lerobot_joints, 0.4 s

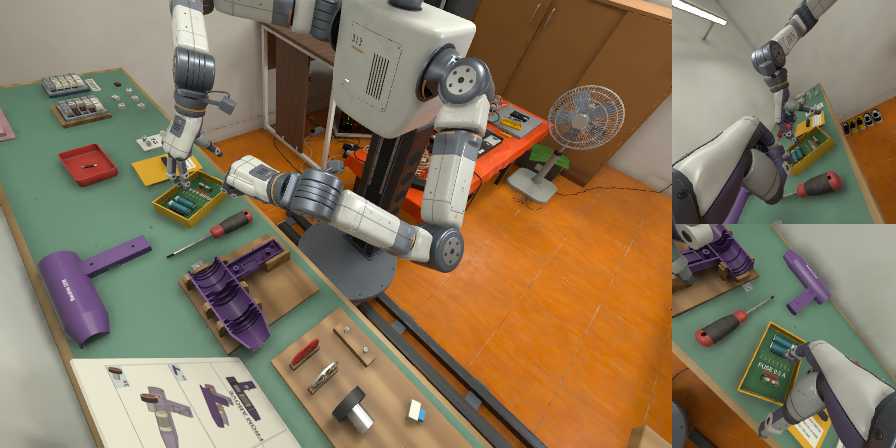R joints 97 38 -106 105 77 -67 58, 526 -118 878, -31 -7 -95, 92 22 -32, 96, tips 16 -11 123, 23 105 125, 6 103 126, -10 40 66, -22 40 59. L joints 32 28 -22 107 86 -70 -38, 517 57 933, 12 -48 -87, -20 84 -50, 0, tips 21 -44 81, 18 -48 124, 6 -44 74, -10 -41 66, -22 -39 60. Torso joints 631. Base. Camera 757 511 1399, -53 -43 -73, -73 66 14
{"right_j1.pos": 97.5, "right_j2.pos": 38.1, "right_j3.pos": -105.7, "right_j4.pos": 105.4, "right_j5.pos": 76.9, "right_j6.pos": -67.2, "right_j7.pos": 57.8, "right_grip.pos": 100, "right_thumb_x.pos": 15.9, "right_thumb_y.pos": -11.1, "right_thumb_z.pos": 123.4, "right_index_x.pos": 22.6, "right_index_y.pos": 104.6, "right_index_z.pos": 124.7, "right_middle_x.pos": 6.0, "right_middle_y.pos": 103.2, "right_middle_z.pos": 125.9, "right_ring_x.pos": -9.9, "right_ring_y.pos": 40.1, "right_ring_z.pos": 66.1, "right_little_x.pos": -21.7, "right_little_y.pos": 39.5, "right_little_z.pos": 59.3, "left_j1.pos": 32.5, "left_j2.pos": 28.3, "left_j3.pos": -21.6, "left_j4.pos": 106.9, "left_j5.pos": 85.7, "left_j6.pos": -70.4, "left_j7.pos": -37.8, "left_grip.pos": 0, "left_thumb_x.pos": 21.3, "left_thumb_y.pos": -43.9, "left_thumb_z.pos": 80.5, "left_index_x.pos": 17.7, "left_index_y.pos": -47.5, "left_index_z.pos": 124.5, "left_middle_x.pos": 6.2, "left_middle_y.pos": -43.7, "left_middle_z.pos": 74.1, "left_ring_x.pos": -10.2, "left_ring_y.pos": -40.6, "left_ring_z.pos": 66.1, "left_little_x.pos": -22.4, "left_little_y.pos": -38.9, "left_little_z.pos": 59.5, "t1.pos": 631.0, "forward.pos": 0.0, "left.pos": 0.0, "turn_left.pos": 0.0}

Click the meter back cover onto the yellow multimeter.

{"right_j1.pos": 97.8, "right_j2.pos": 39.6, "right_j3.pos": -105.8, "right_j4.pos": 106.5, "right_j5.pos": 75.2, "right_j6.pos": -67.1, "right_j7.pos": 58.9, "right_grip.pos": 77, "right_thumb_x.pos": 15.4, "right_thumb_y.pos": 4.9, "right_thumb_z.pos": 123.6, "right_index_x.pos": 24.1, "right_index_y.pos": 92.8, "right_index_z.pos": 125.6, "right_middle_x.pos": 6.2, "right_middle_y.pos": 91.6, "right_middle_z.pos": 124.9, "right_ring_x.pos": -10.0, "right_ring_y.pos": 40.1, "right_ring_z.pos": 66.2, "right_little_x.pos": -21.6, "right_little_y.pos": 39.6, "right_little_z.pos": 59.1, "left_j1.pos": 32.5, "left_j2.pos": 28.3, "left_j3.pos": -21.7, "left_j4.pos": 107.0, "left_j5.pos": 85.6, "left_j6.pos": -70.4, "left_j7.pos": -37.7, "left_grip.pos": 0, "left_thumb_x.pos": 21.3, "left_thumb_y.pos": -44.0, "left_thumb_z.pos": 80.6, "left_index_x.pos": 17.3, "left_index_y.pos": -47.3, "left_index_z.pos": 124.3, "left_middle_x.pos": 6.2, "left_middle_y.pos": -43.1, "left_middle_z.pos": 74.2, "left_ring_x.pos": -10.3, "left_ring_y.pos": -39.9, "left_ring_z.pos": 66.7, "left_little_x.pos": -22.2, "left_little_y.pos": -39.1, "left_little_z.pos": 60.3, "t1.pos": 631.0, "forward.pos": 0.0, "left.pos": 0.0, "turn_left.pos": 0.0}
